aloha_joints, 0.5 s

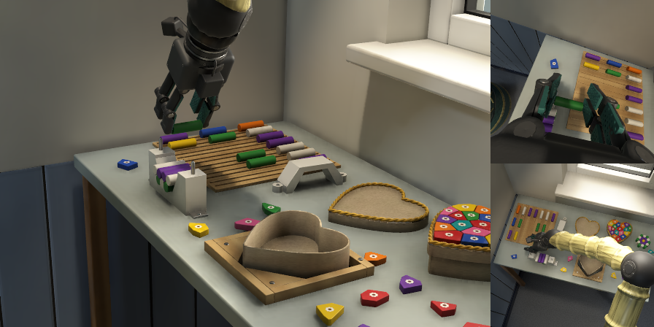R joints 127 26 30 107 -24 -15 130, 776 -57 916, 24 53 -81, 92 -38 2, 50. Torso joints 616. Camera -123 -899 1295, 73 58 -35, 63 -78 1
[2.215, 0.459, 0.526, 1.865, -0.422, -0.257, 2.263, 0.44, 0.616]

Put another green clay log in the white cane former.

[2.285, 0.554, 0.429, 2.024, -0.487, -0.197, 2.256, 0.43, 0.615]
